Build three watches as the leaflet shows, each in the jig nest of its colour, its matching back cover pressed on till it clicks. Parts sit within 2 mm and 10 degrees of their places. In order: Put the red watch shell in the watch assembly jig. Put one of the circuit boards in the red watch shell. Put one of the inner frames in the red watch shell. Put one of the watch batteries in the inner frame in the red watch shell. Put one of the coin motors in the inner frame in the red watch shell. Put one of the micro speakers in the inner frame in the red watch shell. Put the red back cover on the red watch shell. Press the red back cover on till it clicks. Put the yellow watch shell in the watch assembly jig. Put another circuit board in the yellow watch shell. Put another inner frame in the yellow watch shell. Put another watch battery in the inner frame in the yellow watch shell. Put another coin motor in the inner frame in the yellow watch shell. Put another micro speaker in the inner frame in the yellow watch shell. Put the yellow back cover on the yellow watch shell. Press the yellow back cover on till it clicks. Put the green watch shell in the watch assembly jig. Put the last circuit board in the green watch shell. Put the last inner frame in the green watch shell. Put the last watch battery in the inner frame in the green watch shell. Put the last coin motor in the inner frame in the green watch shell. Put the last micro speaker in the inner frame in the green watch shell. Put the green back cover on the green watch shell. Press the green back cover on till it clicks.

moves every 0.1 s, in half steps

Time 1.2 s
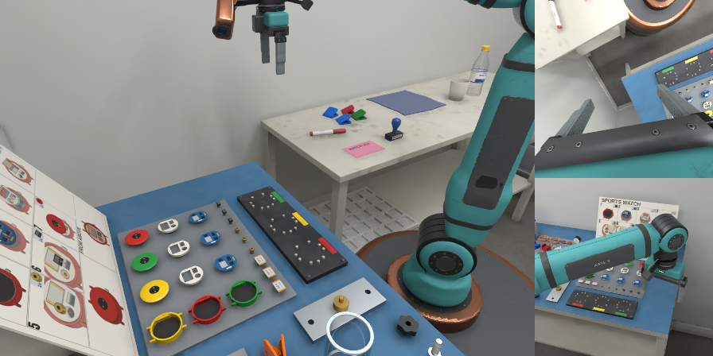C532 R502556473500600500529500404110

R502498499
E492491
E474470
E456448
E450441
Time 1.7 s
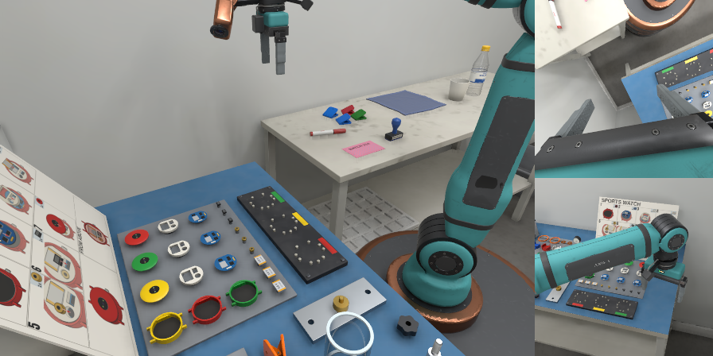C532 R502556473500600500529500404110

E462455
hold
hold
hold
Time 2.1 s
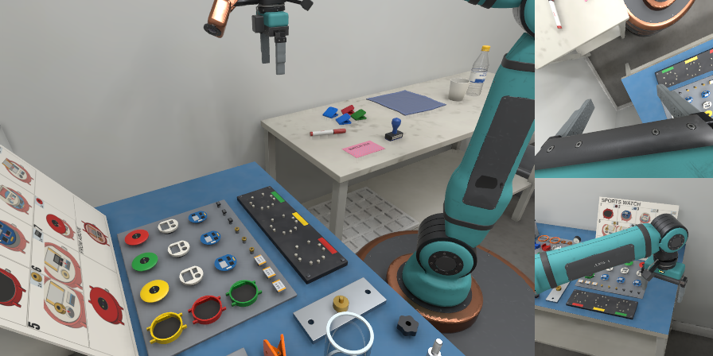C532 R502556473500600500529500404110

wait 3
E499502
E491517
E475545
E455580
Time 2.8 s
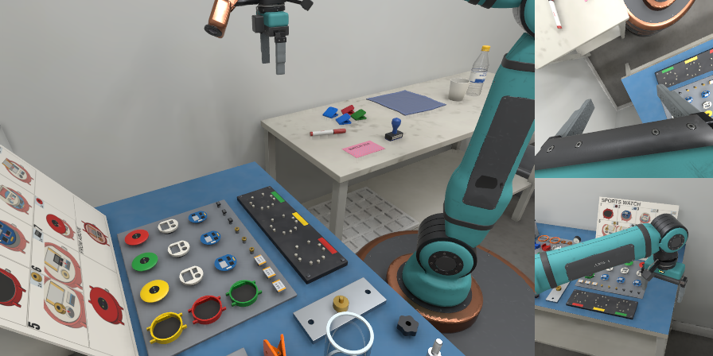C532 R502556473500600500529500404110

E436612
E424634
E419642
E423635
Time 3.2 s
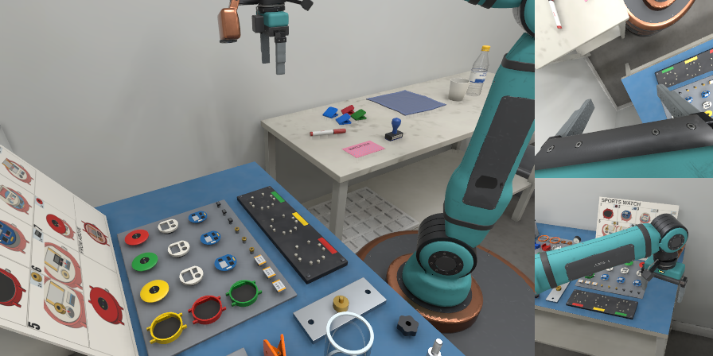C532 R502556473500600500529500404110

E435614
E455580
hold
hold
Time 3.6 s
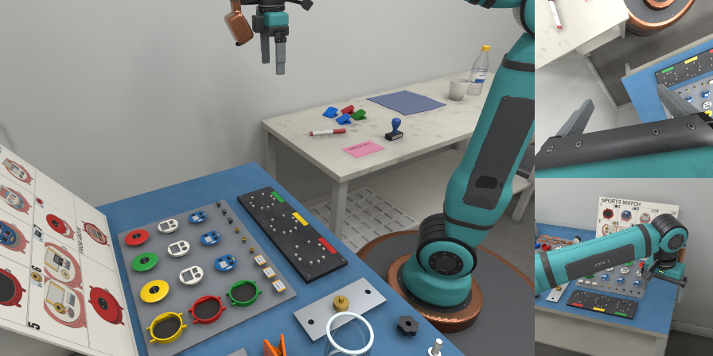C532 R502556473500600500529500404110

hold
hold
hold
hold
hold
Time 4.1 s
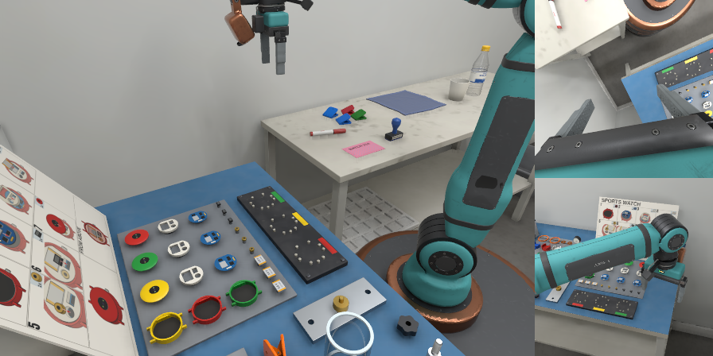C532 R502556473500600500529500404110

R500500487500500500460
R497502474500498500460
R491510447500498500468
R485516420500496500500
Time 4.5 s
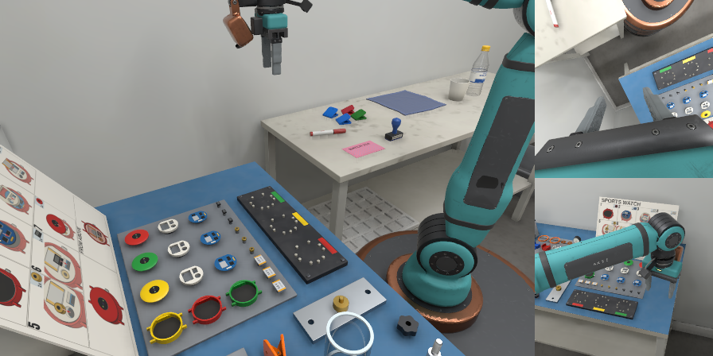C532 R501557468500600500530500405065

R477522392500496500500
R471526371499496502500
R470530360499496502500
R468532355499494502500
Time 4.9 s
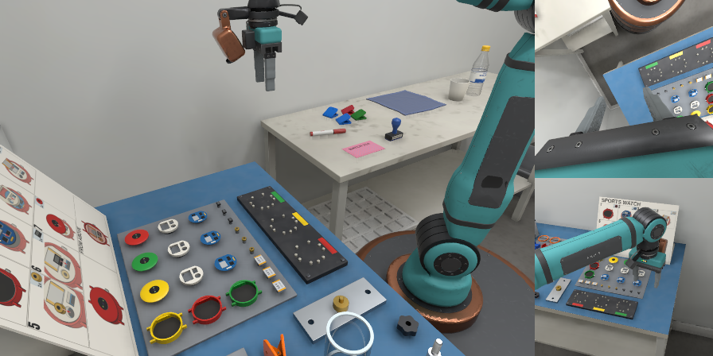C532 R497561449500600500532500405065

R469530353
R468532352500494500500
R467532353498494499500
R468532352498494499500
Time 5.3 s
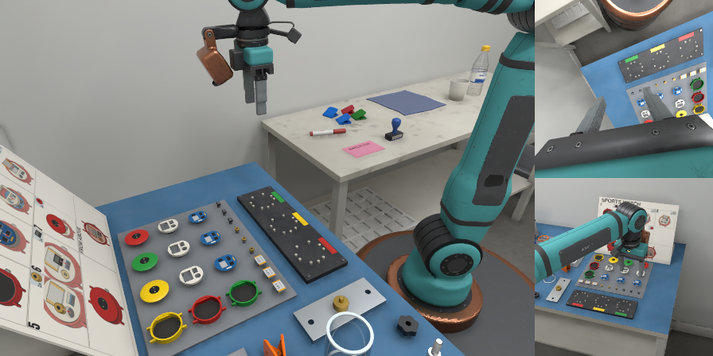C532 R492566426500600501535501406065

R468532351497494501500
R468530353497494501500
R467532352497494501500
R466532353497494501500
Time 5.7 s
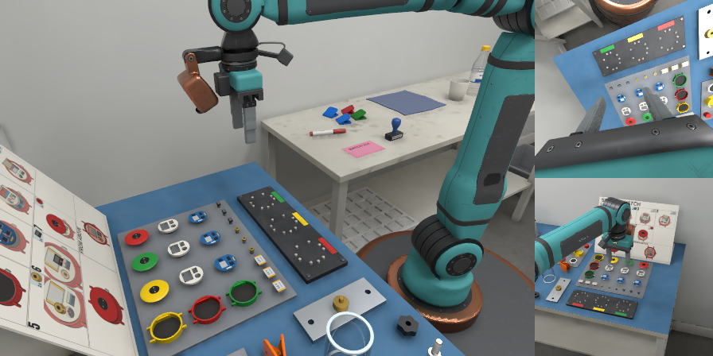C532 R486572404500600501538500408065

R466532352499494502500
R467532352499494502500
R468532351500494500500
R468534353498494499500
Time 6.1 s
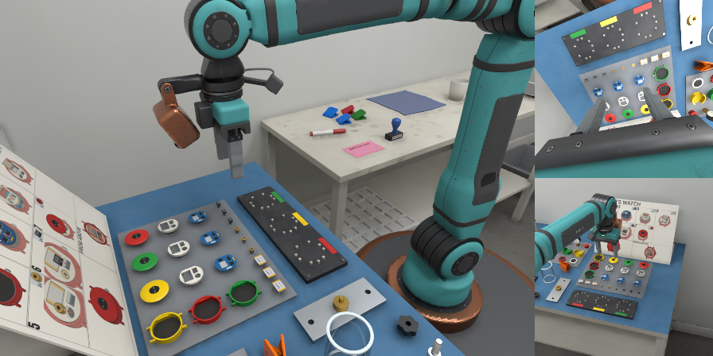C532 R481577381500600501541501409065

R468540356498494499500
R467548360
R469562364497494501500
R470574373
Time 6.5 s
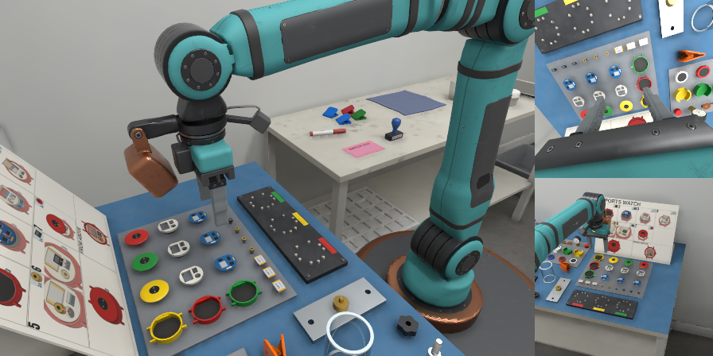C532 R476585359500600501544501410065

R474594388497494501500
R479608407
R486620435500496500500
R491618457500496500500
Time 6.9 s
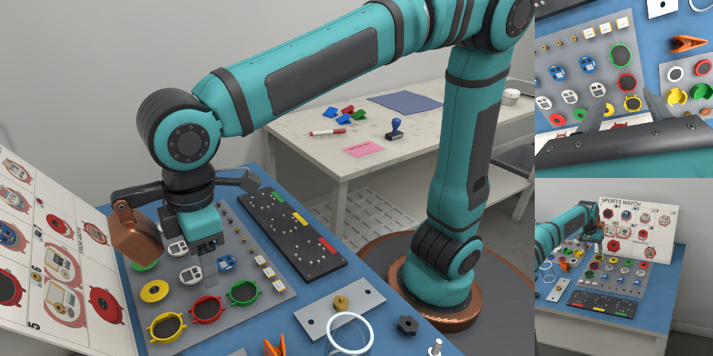C532 R472602345500600501546501411065

R497600480
R498576490499496502500
R501548498
R502530501
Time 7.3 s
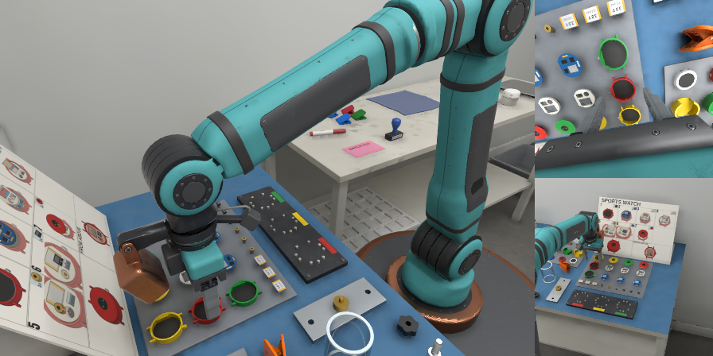C532 R472614343500600501548501412065

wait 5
R502498501
hold
R504496502
hold
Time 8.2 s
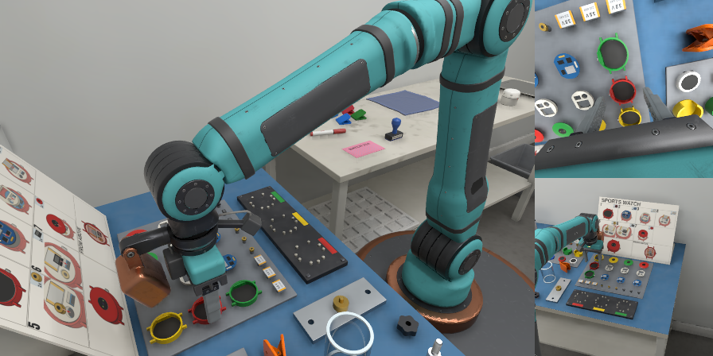C532 R472616343499600501548501412065

hold
R501504503
R500514504
R500522504
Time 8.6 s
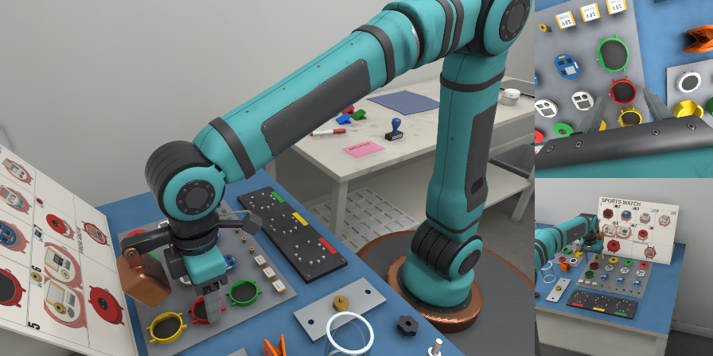C532 R472616343499600501548501412065

R500526504
R501520503
R501514503
hold
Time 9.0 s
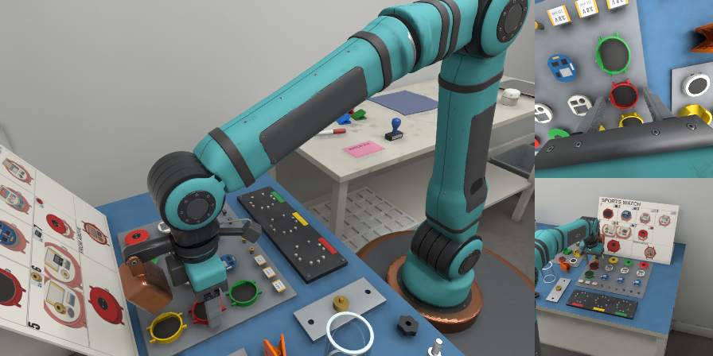C532 R472620343500600501548501412065

hold
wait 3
R500498500
hold
hold
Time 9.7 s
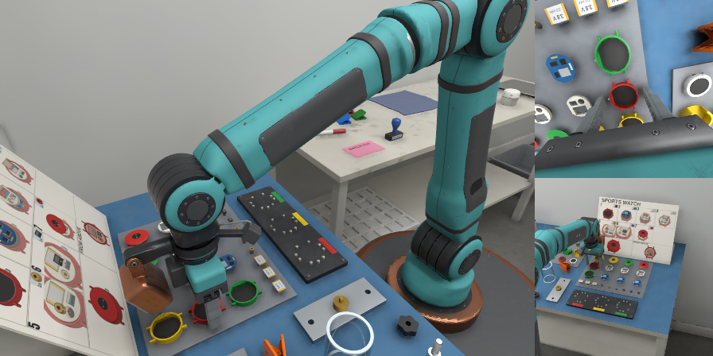C532 R472620343500600501548501412065

hold
hold
R502498501498500499481
hold
hold
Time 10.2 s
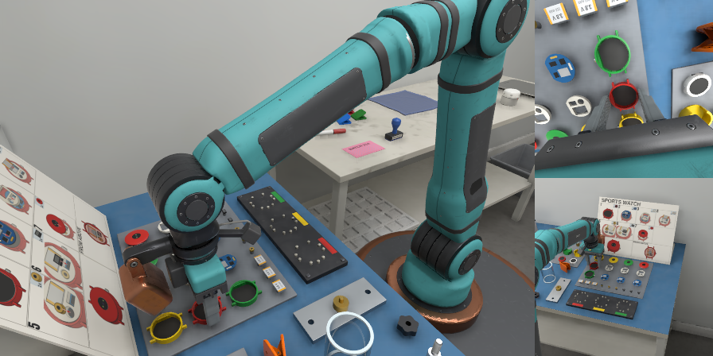C532 R472620343500600500548500412049

R501498503500500500500
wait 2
R502488501
R504476502
R511454508
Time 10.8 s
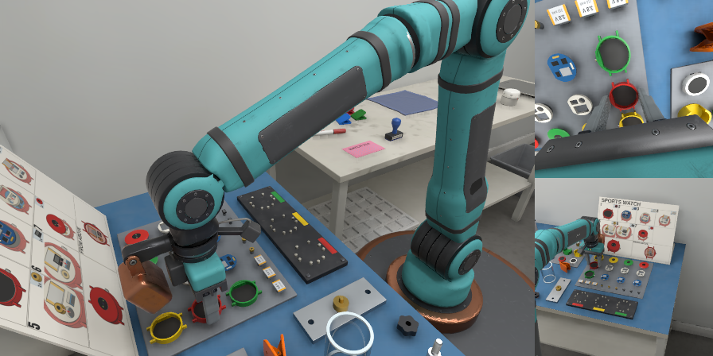C532 R472619343500600500548500412049

R524438518
R552440538
R581452556
R603472570
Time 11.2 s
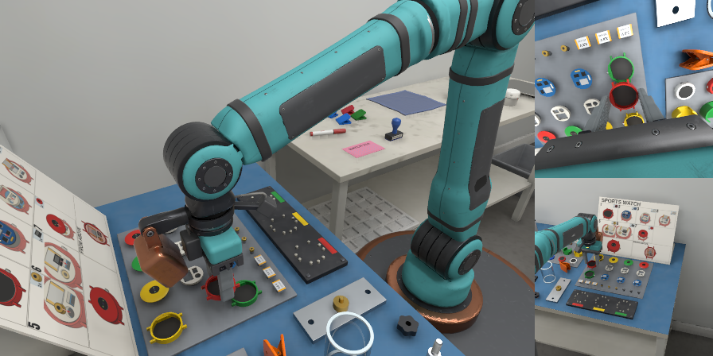C532 R480611349500600500548500412049

R613484578
R616494579
R617498582
R618498580
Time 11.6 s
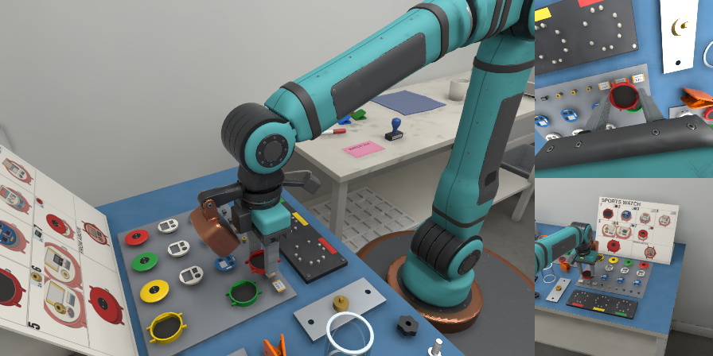C532 R498610361500600500548500412049

R616498579
R610504574
R596512566
R571522550
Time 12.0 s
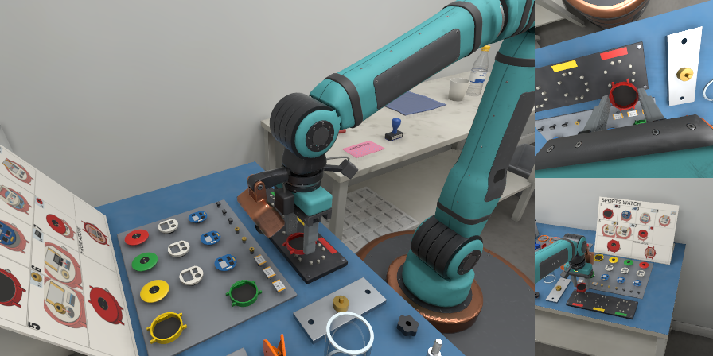C532 R513610371500600500548500412049

R544528531
R524526515
R511522506
R504514502500502500500
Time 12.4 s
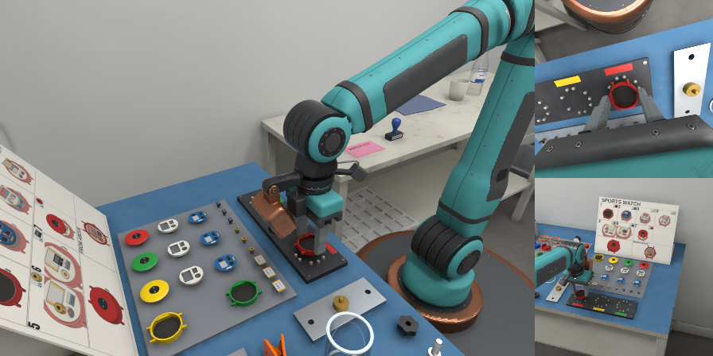C532 R518615375500600500548500412049

R502508501
hold
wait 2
R502508501
R502516501
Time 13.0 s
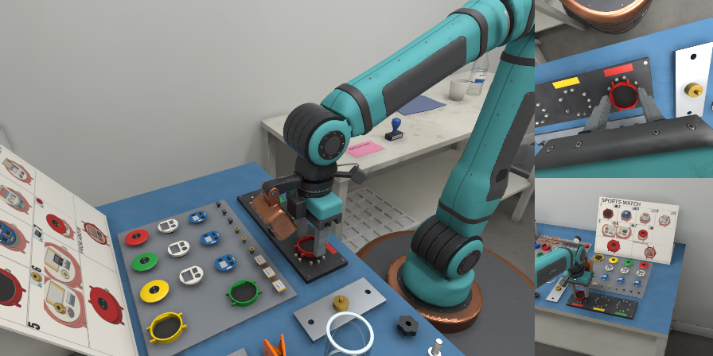C532 R518616375500600500547500412049

R502518501
R500512500
hold
hold
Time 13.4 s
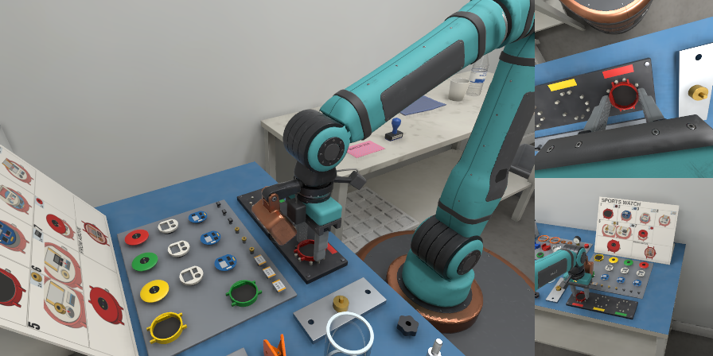C532 R518619375500600500547500412049

hold
R502498501500500500512
hold
hold
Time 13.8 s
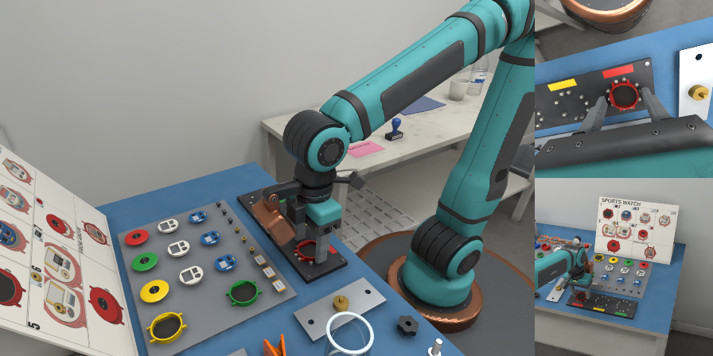C532 R518619375500600500547500412061

hold
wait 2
R500486500500500500495
R496474500
R472462497
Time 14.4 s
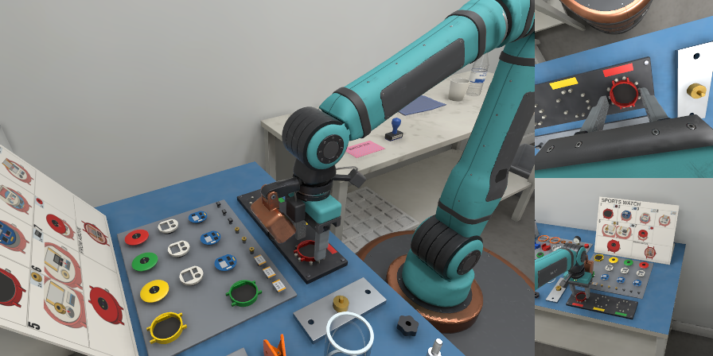C532 R517617375500600500547500412056

R445456493
R409466488
R380478483
R361490480
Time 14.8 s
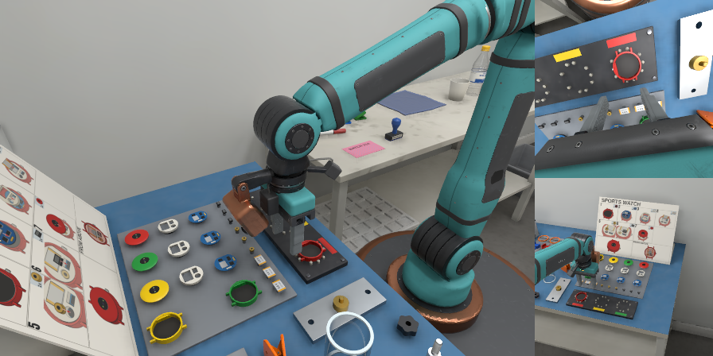C532 R504612373500600500547500412056

R355498479
R361508480
R375518483
R409532488
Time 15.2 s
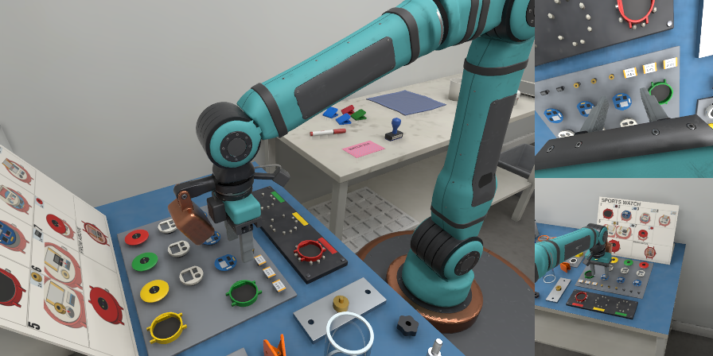C532 R482614370501600500547500412056

R445540493
R476538498
R493530501
R500522500
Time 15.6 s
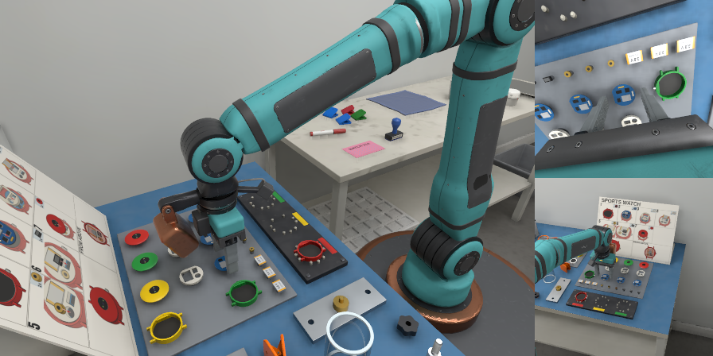C532 R477619369500600500547500412056

R500514500
hold
R502502501
hold
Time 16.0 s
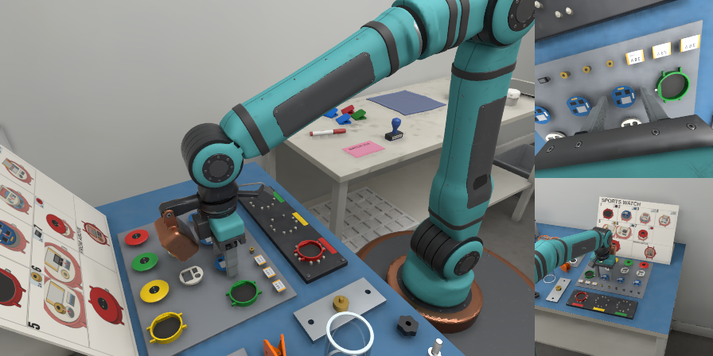C532 R477621369500600500547500412056

hold
hold
R502498501500498500480
hold
hold
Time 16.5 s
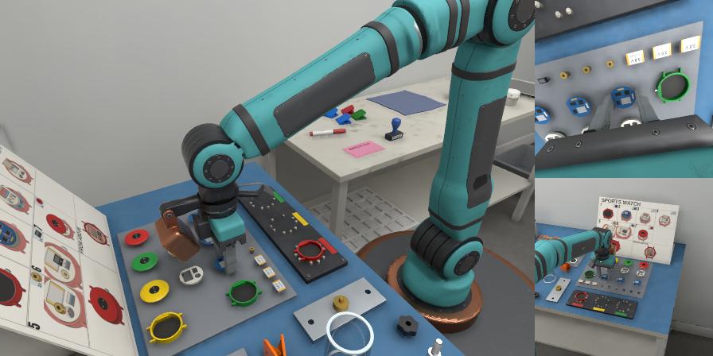C532 R477621369500600500548500412039

hold
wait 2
R502486501
R506472501
R523452504
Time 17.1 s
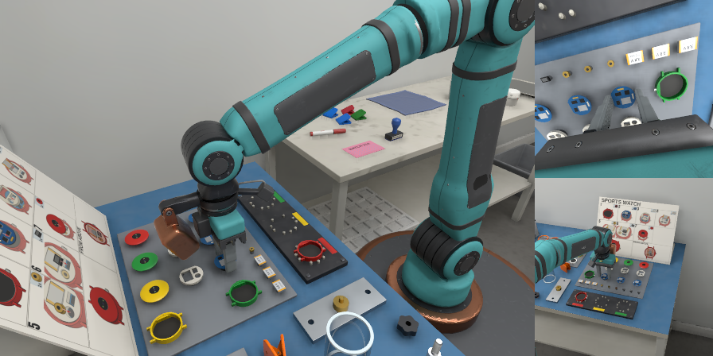C532 R477619369500600500548500412039

R548442508
R586450513
R618466517
R640482519
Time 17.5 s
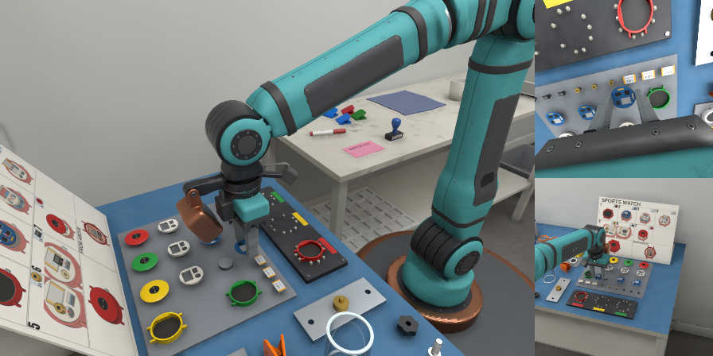C532 R490612371500600500548500412039

R649494520500502500500
R644500520
R634508518
R602520514
